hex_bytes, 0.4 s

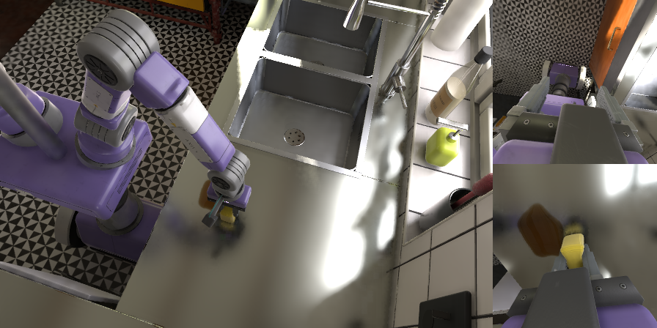R -11 853 328, 0 100 0, 95 0 -30, 28. L -281 630 894, 0 100 0, 95 0 -30, 94. Camera 1780, 3 88 48, 100 -4 0

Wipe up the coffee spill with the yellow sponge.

7F36BF818800800800B927FF801800800800800000
